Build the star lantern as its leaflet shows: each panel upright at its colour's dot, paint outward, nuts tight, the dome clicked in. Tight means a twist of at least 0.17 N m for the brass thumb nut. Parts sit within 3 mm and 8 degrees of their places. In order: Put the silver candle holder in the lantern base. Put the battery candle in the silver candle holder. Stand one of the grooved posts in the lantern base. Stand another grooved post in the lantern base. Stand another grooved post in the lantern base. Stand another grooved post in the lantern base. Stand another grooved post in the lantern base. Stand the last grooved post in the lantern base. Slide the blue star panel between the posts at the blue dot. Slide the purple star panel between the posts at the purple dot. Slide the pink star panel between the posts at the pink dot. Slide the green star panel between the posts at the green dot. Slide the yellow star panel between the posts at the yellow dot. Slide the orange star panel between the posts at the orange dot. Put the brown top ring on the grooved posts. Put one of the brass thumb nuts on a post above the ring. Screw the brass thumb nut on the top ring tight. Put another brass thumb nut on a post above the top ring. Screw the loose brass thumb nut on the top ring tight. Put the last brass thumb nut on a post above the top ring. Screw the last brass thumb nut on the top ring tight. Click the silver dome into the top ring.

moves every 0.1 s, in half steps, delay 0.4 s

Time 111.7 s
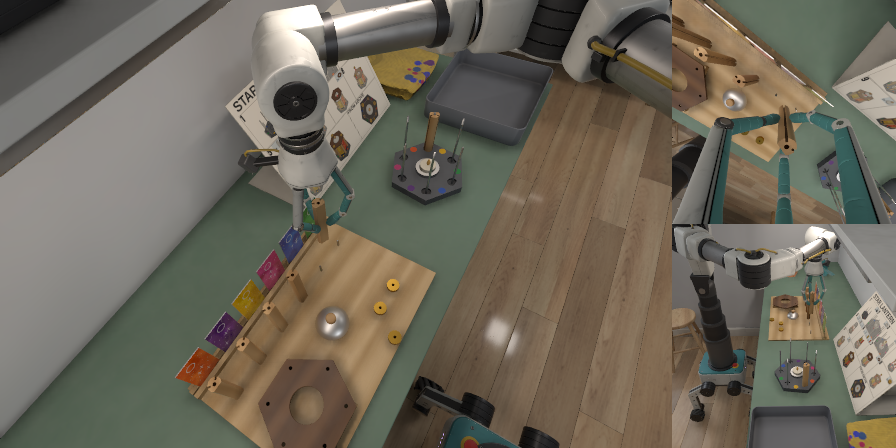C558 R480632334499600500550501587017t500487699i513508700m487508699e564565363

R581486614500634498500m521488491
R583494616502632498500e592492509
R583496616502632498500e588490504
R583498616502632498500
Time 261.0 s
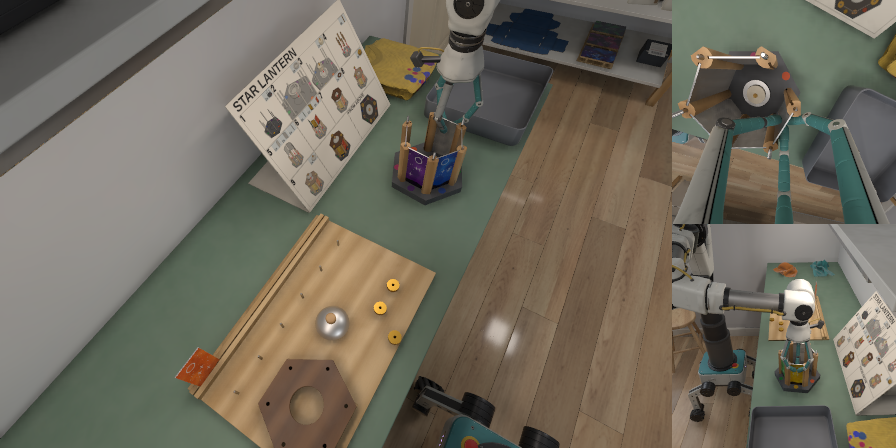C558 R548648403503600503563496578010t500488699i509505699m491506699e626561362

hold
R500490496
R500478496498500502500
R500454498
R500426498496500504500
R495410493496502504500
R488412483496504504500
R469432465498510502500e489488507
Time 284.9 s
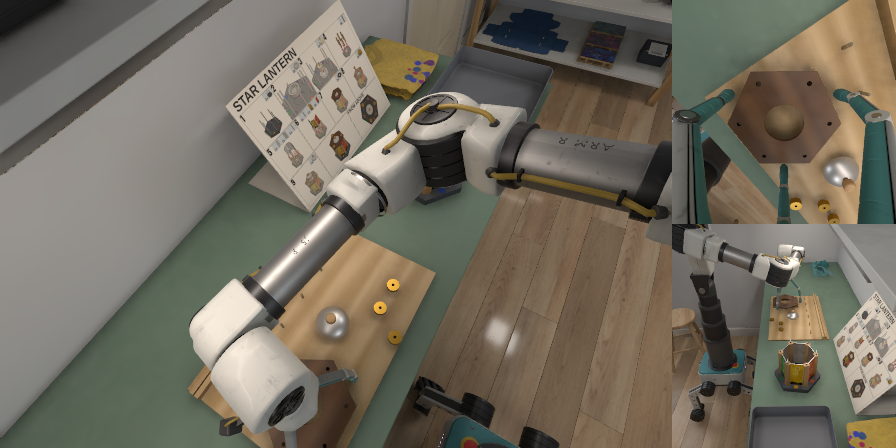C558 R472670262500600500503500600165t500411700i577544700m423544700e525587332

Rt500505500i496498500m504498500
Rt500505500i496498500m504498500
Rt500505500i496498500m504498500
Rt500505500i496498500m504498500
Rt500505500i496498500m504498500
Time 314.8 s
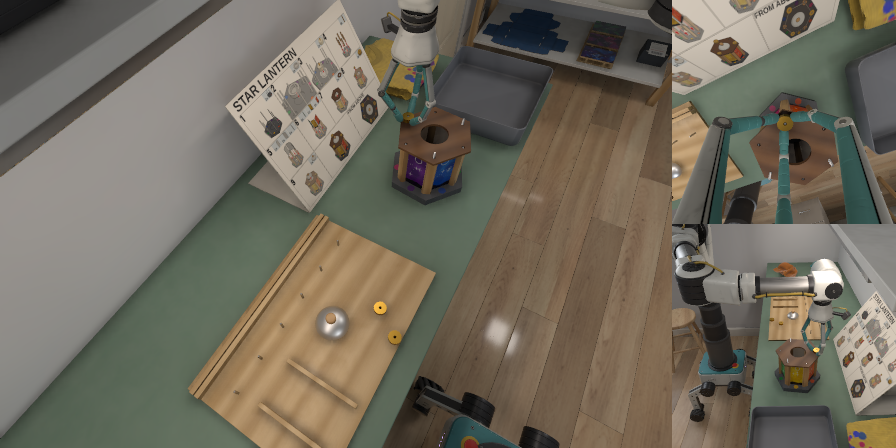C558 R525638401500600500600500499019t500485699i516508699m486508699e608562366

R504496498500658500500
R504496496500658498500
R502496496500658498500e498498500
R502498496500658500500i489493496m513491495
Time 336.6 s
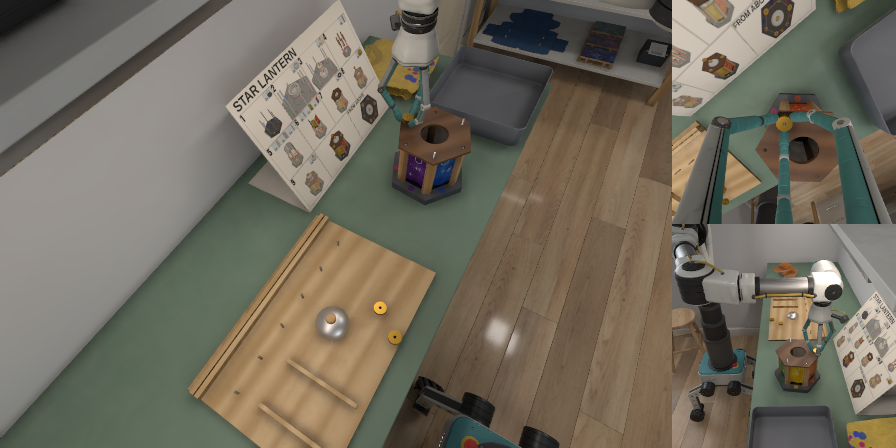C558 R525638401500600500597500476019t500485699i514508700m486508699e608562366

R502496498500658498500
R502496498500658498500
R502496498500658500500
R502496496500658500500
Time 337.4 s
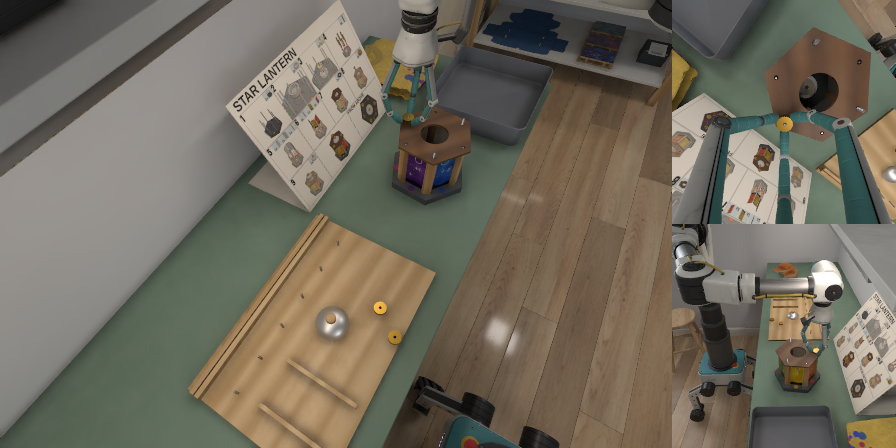C558 R525638401500600500457500410019t500485699i514508700m486509699e608562366

R502496496500608500500
R502496496500560500500
hold
hold
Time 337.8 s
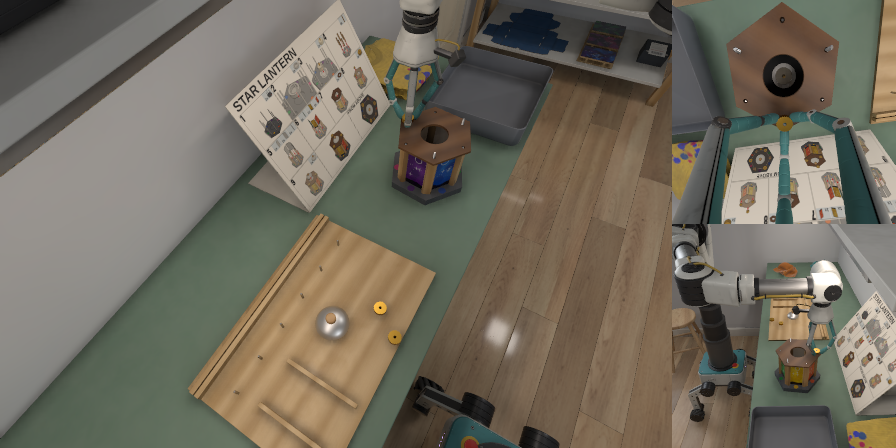C558 R526638401500600500403500476019t500485699i514508700m486509699e608563366

hold
hold
R502496498500498498500t500505499i492495498m507495498
R502496498500496498500t500499500i500500501m501500500
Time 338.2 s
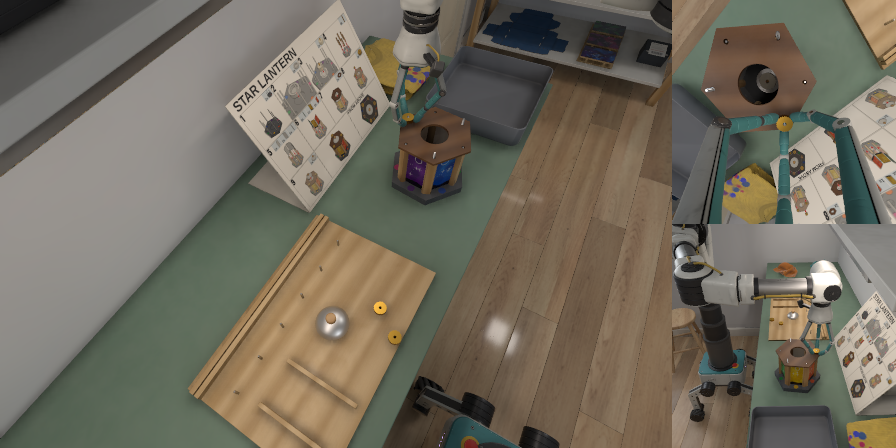C558 R526638401499600500403500523019t500485699i514508700m486508699e609562366

R500498498500490500500i501500500m499500500
R500498496500480500500t500498500i501500499m498500500
R500498496500440500500t500498500i501500499m498501500
R500496498502398500500t500497500i502501500m498501500
R500496498502364500500t500497500i503501500m498502500
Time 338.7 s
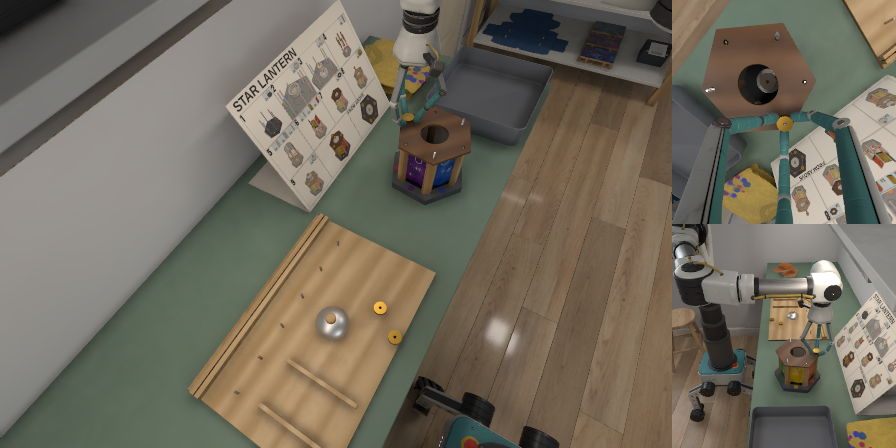C558 R526638401500600500403500523021t500484699i515509701m486509699e608562366

R500496498500350500500i502501500m499501500
R500496498500346500500t500498500m499500500e494498501
R498498498500344500500m499500500
R498496496500344502500
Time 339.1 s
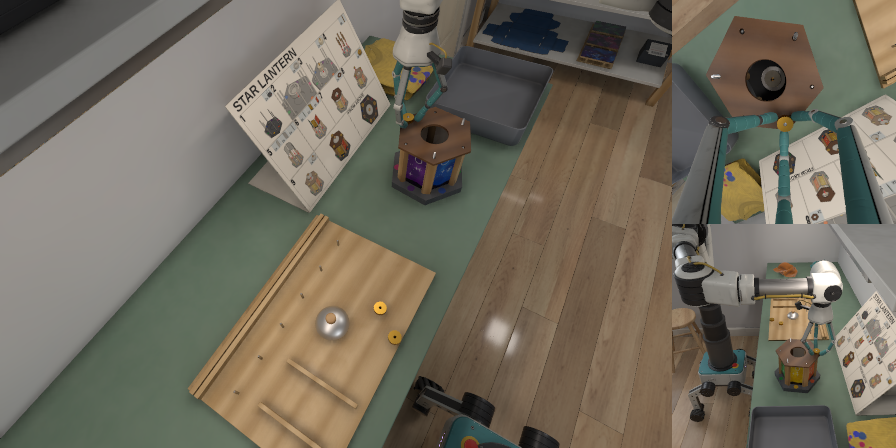C558 R526638401500600500400500496026t500481699i517510700m483510699e608563366

R500496496500344502500
R500496496500344500500t500499500m499500500
R500498496500344500500
R498498496500344500500e494496501
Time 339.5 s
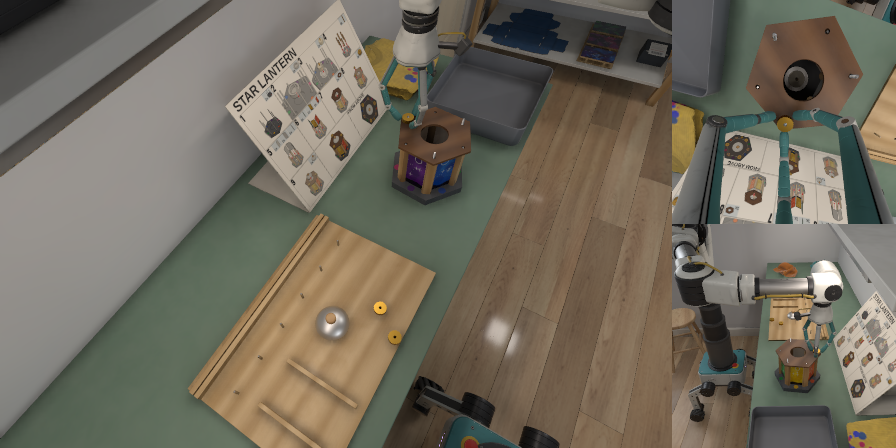C558 R526638402500600500437500422030t500479699i519511700m482511699e608562366

R498498496500344502500
R500496496500344502500
R500496496500344502500
R502496496502342500500
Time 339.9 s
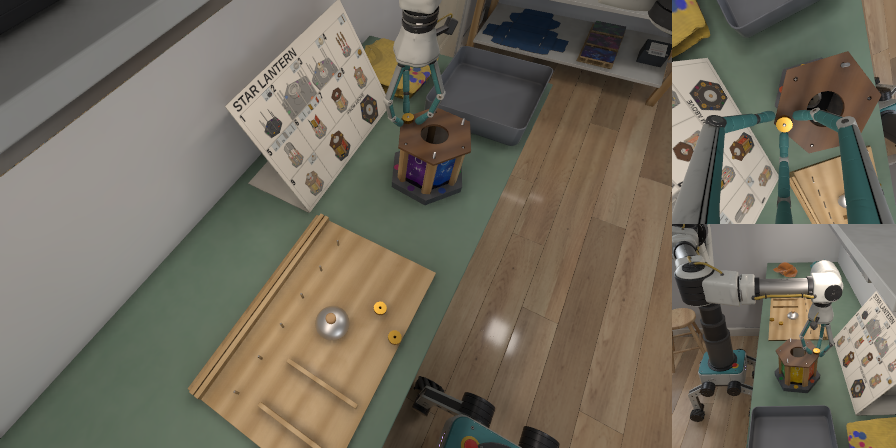C558 R526638401500600500520500402032t500478699i519511700m481511700e608563366

R500496496502342500500
R500498496500344500500
R500498496500352500500
R502498496500392500500
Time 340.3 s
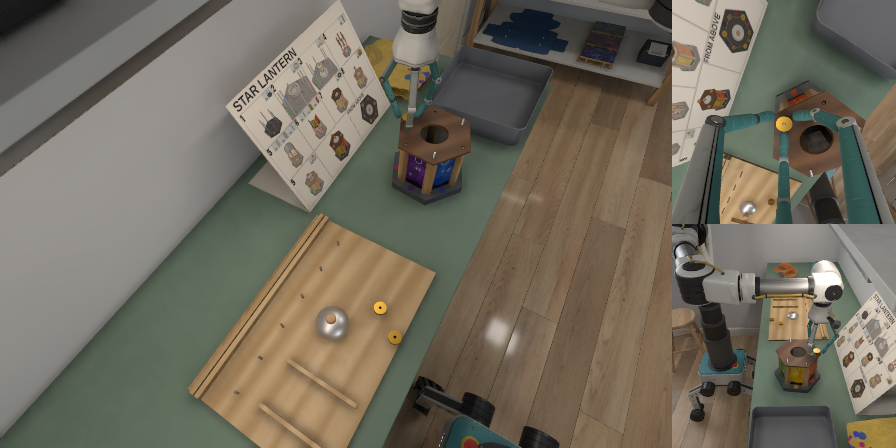C558 R525638401500600499588500453032t500477699i519511700m481511700e608562366

hold
hold
hold
hold
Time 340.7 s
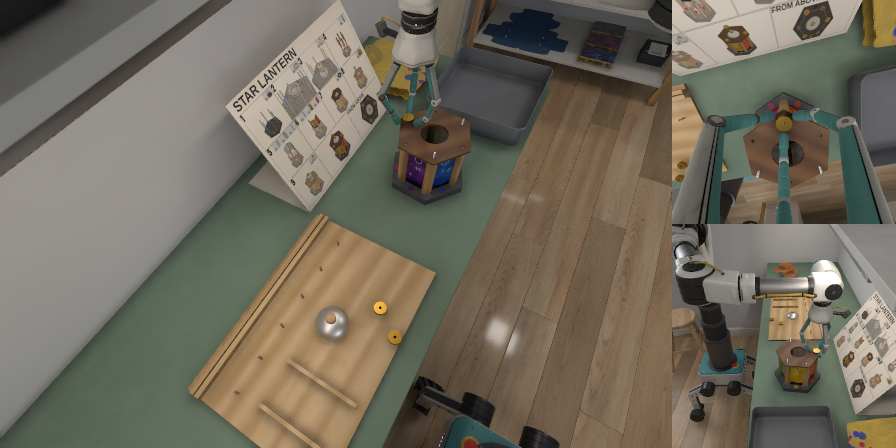C558 R525638401501600500593499537032t500477699i519511700m481511700e607562366

hold
Rt500504501i495497500m504498500
hold
Rt500505500i495497500m504498500
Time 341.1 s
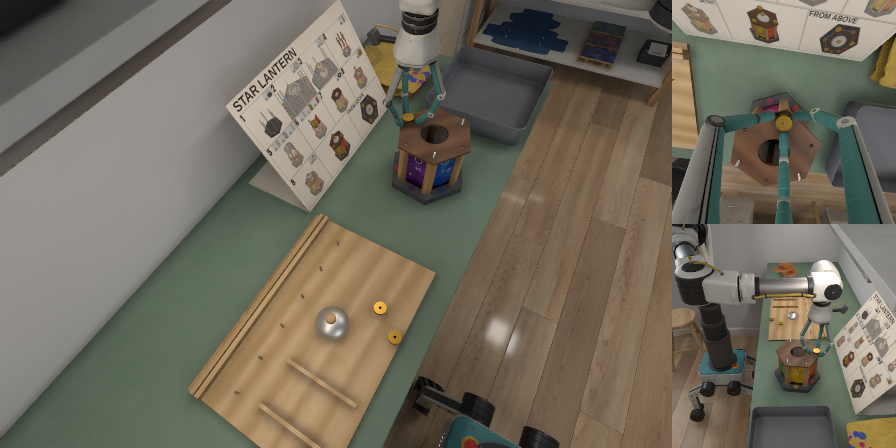C558 R526638401500600500580499560032t500477699i519511700m481511700e608562366

Rt500506500i499499500m504498500
Rt500501499m504498500
Rt500502499i497498499m501499500
Rt500506498i491495497m506496498
Rt500511497i486492495m511493496
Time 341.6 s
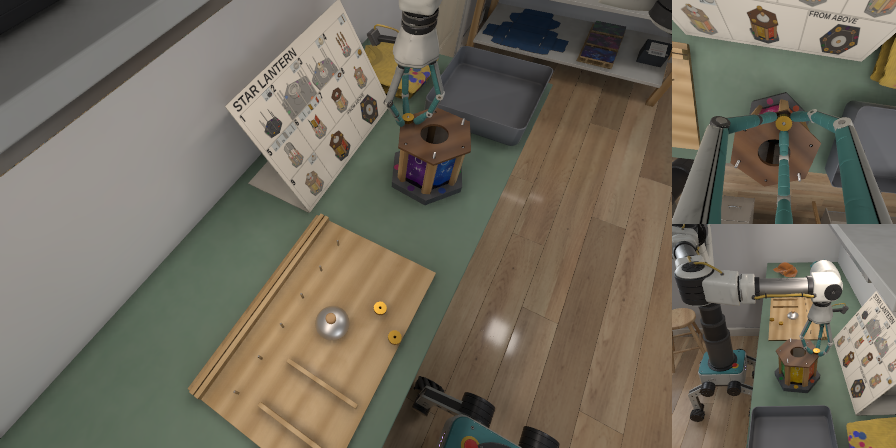C558 R526638401500600500580500560024t500481700i516509700m484509699e608562366

Rt500513496i484491494m514492494
Ri484490494
R500496496500520502500i485490494
R498496496500558502500
R498496496500594500500e498498500
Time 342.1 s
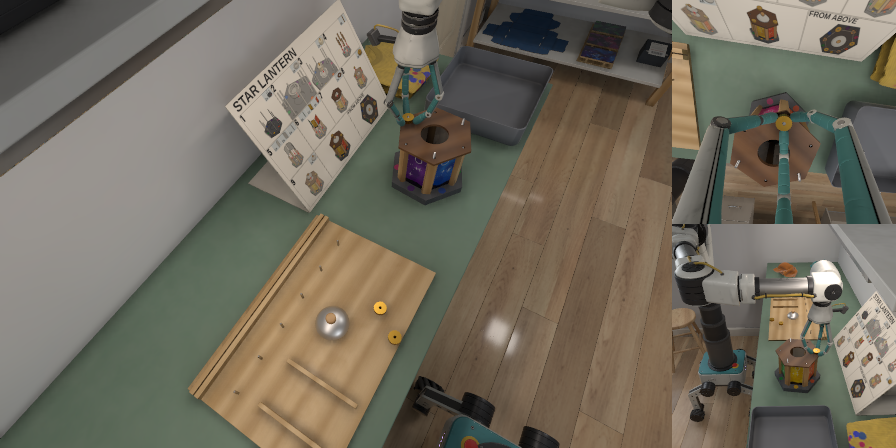C558 R526638401500600500580499560021t500483700i515509700m486508700e608562366

R498496496500616500500
R498496496500622500500
R500496498500624500500i483493494m512490495
R500496498500626500500
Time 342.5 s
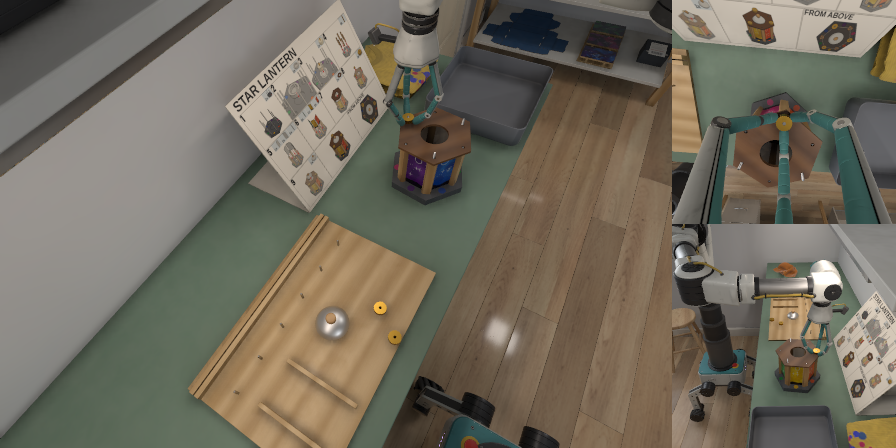C558 R525638401500600500586500552020t500484699i515508700m487508699e608562366

R500496498500626500500
R500496498500606500500t500511497i483494494m512489495
R500496498500566500500
R500496498500532500500
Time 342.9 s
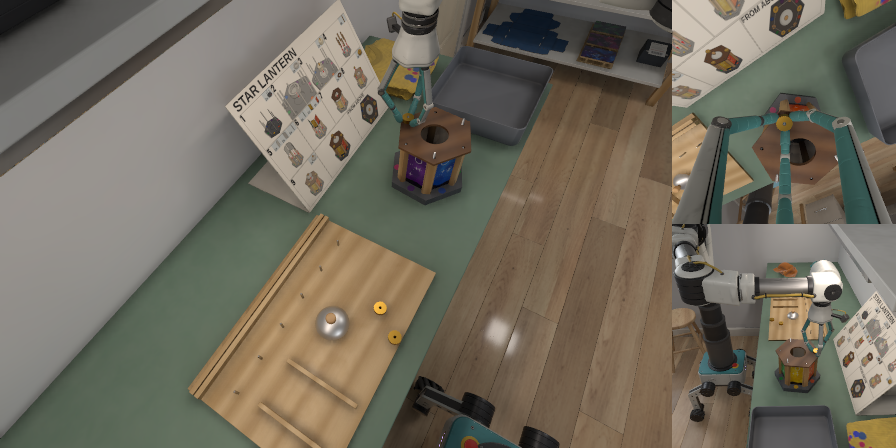C558 R525638401500600500599500488019t500484699i515507700m488509699e608562366

hold
R500496496
hold
hold
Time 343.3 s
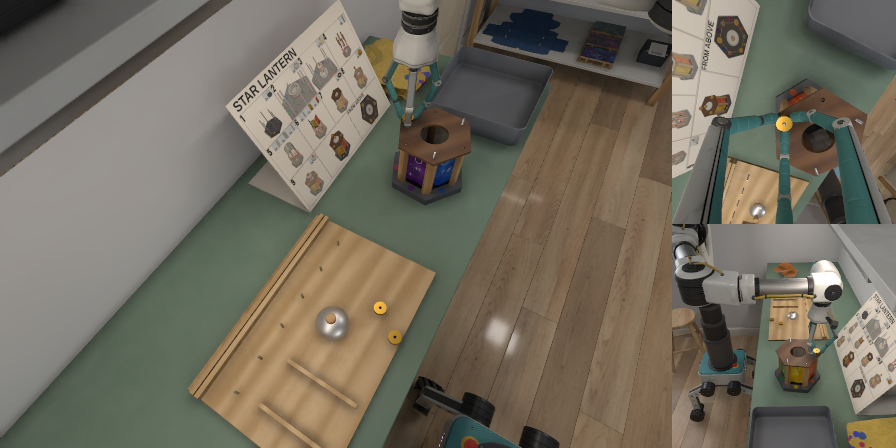C558 R525639401500600500575500434019t500484699i514508700m487509699e608563366

hold
R500496496500504500500
R500496496500528500500
R500496496500556500500e496494502
R500496498500578500500
R502496498500586500500
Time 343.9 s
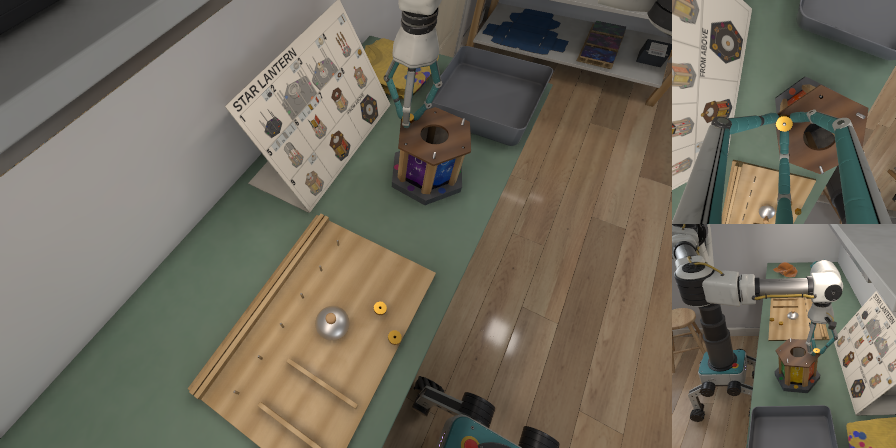C558 R525639401500600500572500430019t500484699i514508700m487509699e608563366

R502496498500590500500
R502496496500588500500
R502496496500576500500t500510497i484494495m512489495
R502496496500562500500
